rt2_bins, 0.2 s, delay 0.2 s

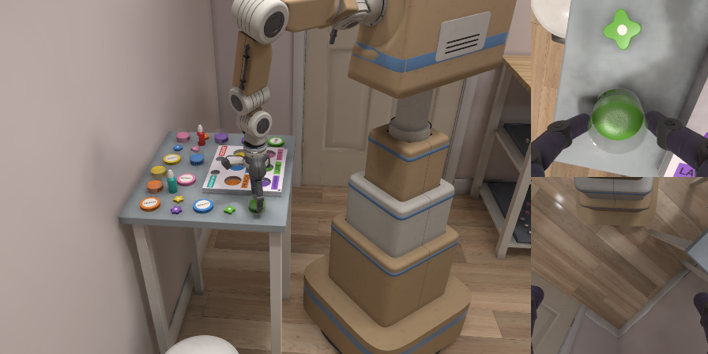R 282 29 1096, 0 0 -100, 0 100 0, 126, tips 0 -74 146, 0 74 147. L 9 558 810, 0 0 -100, 93 -36 0, 44, tips 0 29 146, 0 -31 147. Base. Camera -893 1078 1559, 72 -44 -54, -53 -85 -2

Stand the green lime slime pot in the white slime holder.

0 128 128 128 128 128 128 0 128 128 128 128 128 128 128 128 129 128 128 128 201 128 128 128 128 128 128 128 128 128
